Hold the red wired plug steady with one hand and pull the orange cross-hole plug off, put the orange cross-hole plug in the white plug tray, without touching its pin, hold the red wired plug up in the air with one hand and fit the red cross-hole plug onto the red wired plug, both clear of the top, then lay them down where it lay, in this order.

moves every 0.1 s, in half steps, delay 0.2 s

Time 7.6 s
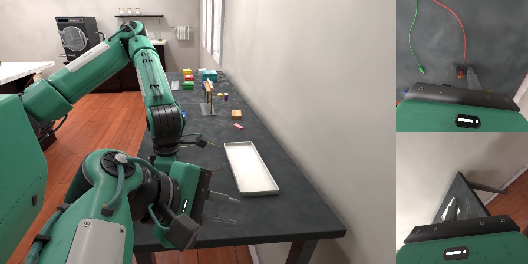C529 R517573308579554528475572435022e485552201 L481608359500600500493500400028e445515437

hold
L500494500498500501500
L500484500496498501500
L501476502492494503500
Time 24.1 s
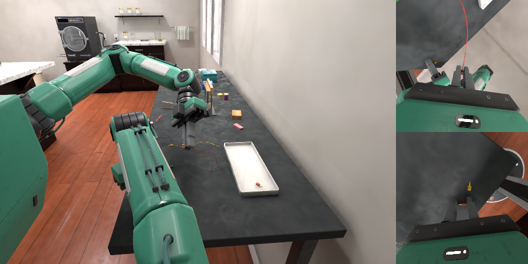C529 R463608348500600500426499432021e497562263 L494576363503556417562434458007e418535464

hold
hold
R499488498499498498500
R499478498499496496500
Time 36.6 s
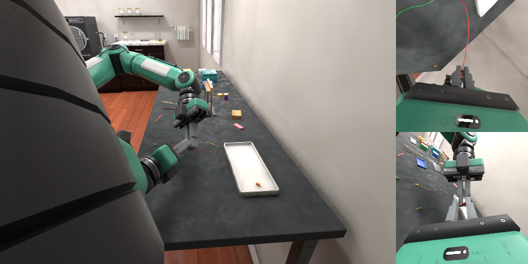C529 R492574366550507586561427470019e484508252 L497577364506557418562434458007e418535464

R495496498
R495496498
hold
hold
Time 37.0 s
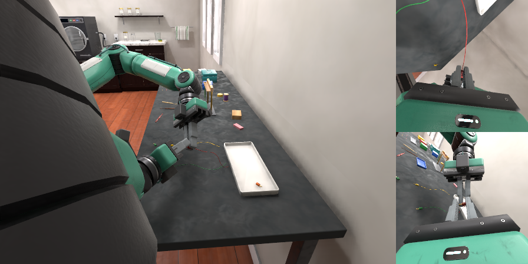C529 R492573365551508586561427470019e483507252 L496577364505557418562434458007e418535464

R497498499500500500515
hold
hold
R499498496
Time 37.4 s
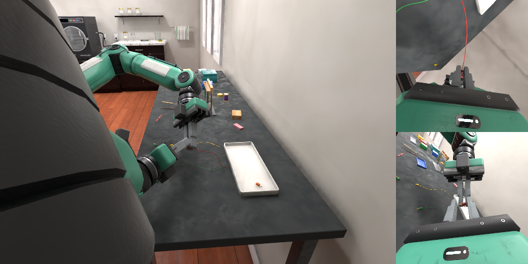C529 R491573365551508586561427470034e483507252 L496577364505557418562434458007e418535464

hold
R493496492
R486492486500500500510e495492493
R487484475e491486480
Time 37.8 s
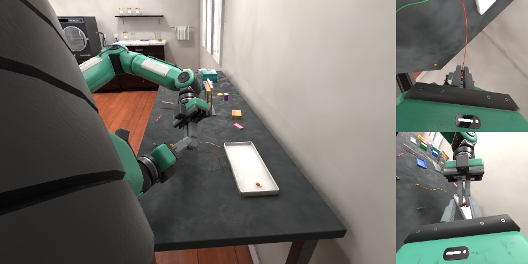C529 R491573365551508586561427470034e483507252 L496577364505557418562434458007e418535464

R493480462e488486462
R514474446e486488433 L496502495504504499500
R537468433e486496403 L492506495509508497500
R552466426e491520376 L488514491517512494500
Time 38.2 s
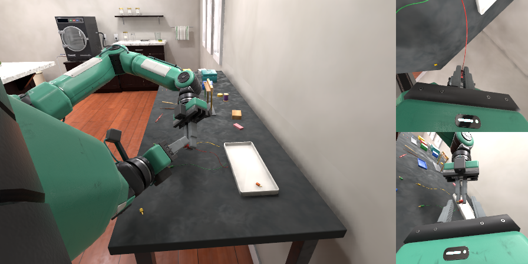C529 R491569357551508586561427470044e480503243 L496577364504557418562434457007e418535464

R554468427e488534373 L484522491523516494500
R557468428e483544376 L482526492527520492500
R551468435 L481526494528522490500
R537476448 L481526494528522490500
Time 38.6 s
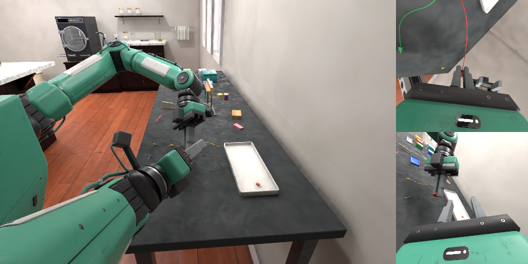C529 R503562341551508586561427470044e477509216 L493582362499570428552439440007e422530461

R523484468 L480526492529520492500
R512492485 L481526494529520492500
L482524496528522490500
L481526494528522490500
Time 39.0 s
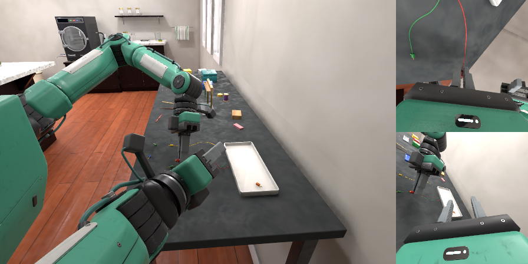C529 R509559334551508586561427470044e473512204 L489588361494584445537451421007e427523455

L483524494528520490500
L483524494529520492500
L483524495529522492500
L483524495528522490500
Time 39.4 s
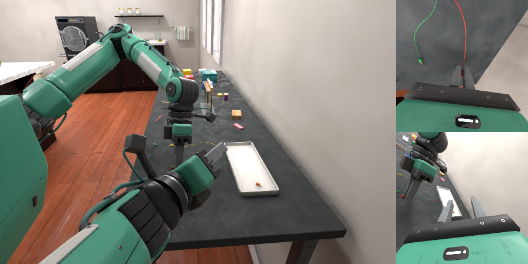C529 R509559334551508586561427470044e473512204 L486594360493594466520468407007e432515448

L485522495526520490500
L485520495526520490500e529476457
L485524495526520490500e534492464
L488526496523516492500e536518481
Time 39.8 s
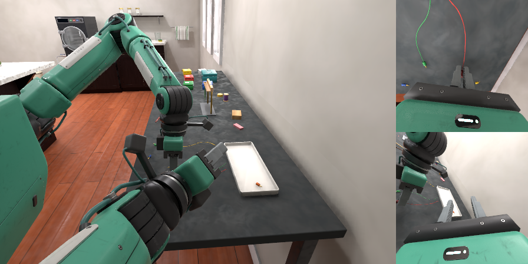C529 R509559334551508586561427470044e473512205 L482599359496599487502487401007e438508438

L490528497516512496500e535538496
L494524500508506497500e524534502
L496516501504502499500e513522502
L497506499
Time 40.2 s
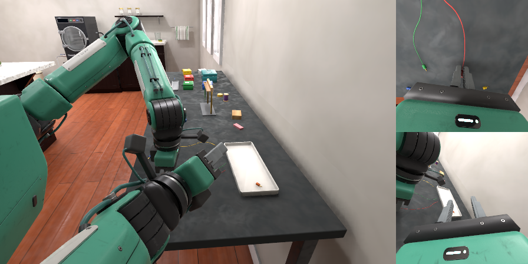C529 R509559334551508586561427470044e473512205 L481605359500600500493500400007e444513436

L497502499
hold
hold
hold
hold
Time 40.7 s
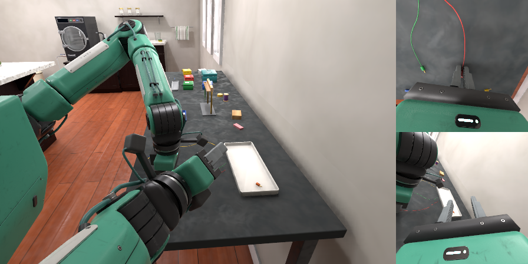C529 R509559334551508586561427470044e473512204 L481607359500600501493501400007e445514436

R498498501 L498498501
L499498503
hold
R498498501 L498498501
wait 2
L497500499
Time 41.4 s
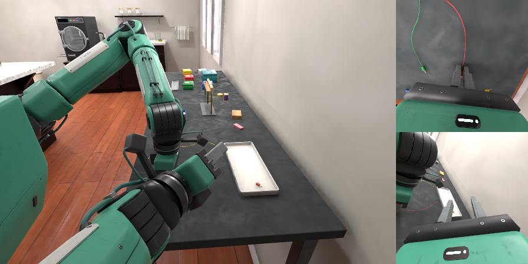C529 R509559334551508586561427470044e473512205 L481607359500600501493501400007e445514436

L497504499
L497506499
L497508499
L498508501
L498508501
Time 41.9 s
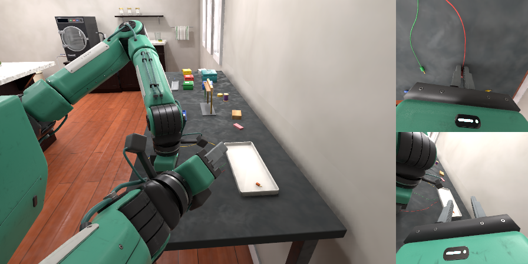C529 R509559334551508586561427470044e473512205 L481608359500600501493501400007e445515436

L498498501500500500523
hold
hold
hold
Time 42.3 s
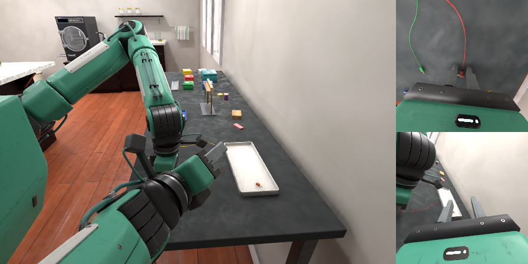C529 R509559334551508586561427470044e473512205 L481608359500600500493500400030e445515436

hold
hold
L497488499
L497472499500500500510
L497450499
